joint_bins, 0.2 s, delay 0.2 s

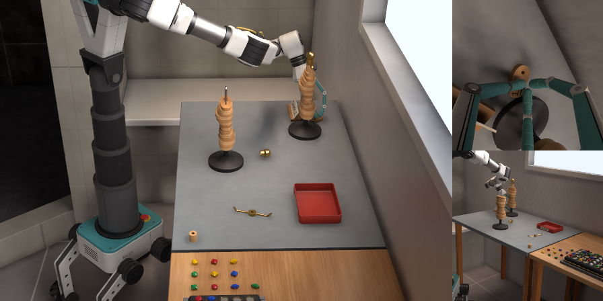R joints 56 40 -80 68 44 -86 151, 620 -486 30, -1 -50 -87, -42 -78 46, 6, tips 0 -9 200, 8 5 200, -8 5 200. Torso joints 483. Base. Camera -1230 -1721 1285, 62 57 -54, 68 -73 0

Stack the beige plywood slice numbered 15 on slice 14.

127 127 128 126 128 129 128 9 128 128 128 128 128 128 128 128 128 128 128 128 128
